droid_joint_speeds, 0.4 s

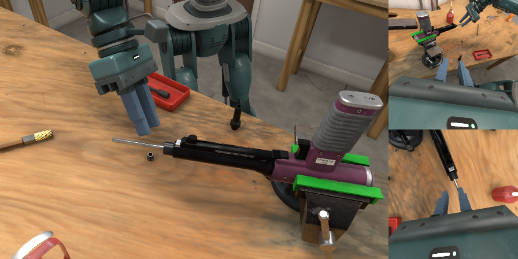R joints 51 80 -47 95 -96 62 -31, 519 -469 155, 53 10 -84, 60 -74 29, 24. L joints 74 22 -45 80 -80 77 -35, 538 -12 320, 5 -84 -54, -100 -5 -1, 24. Torso joints 463. Base. Camera 869 -603 514, -60 39 -70, 49 87 6

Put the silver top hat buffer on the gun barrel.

[-0.53, 0.54, -0.35, 0.77, -1.07, -1.00, 2.16, 0.66, 0.00, 0.00, 0.00, 0.00, 0.00, 0.00, 0.00, 0.78, 0.000, 0.000, 0.000, 0.000]
